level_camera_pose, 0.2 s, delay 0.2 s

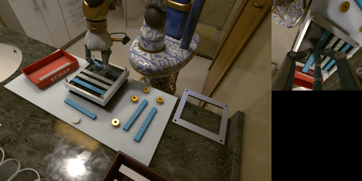R -114 389 434, -4 100 -7, -47 -8 -88, 15, tips 0 -19 147, 14 8 144, -7 8 147. Camera 481, 3 77 64, 100 -4 0
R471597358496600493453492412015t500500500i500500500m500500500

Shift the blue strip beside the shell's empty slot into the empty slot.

R471595358496600493453492412000t500505498i500499500m504493497
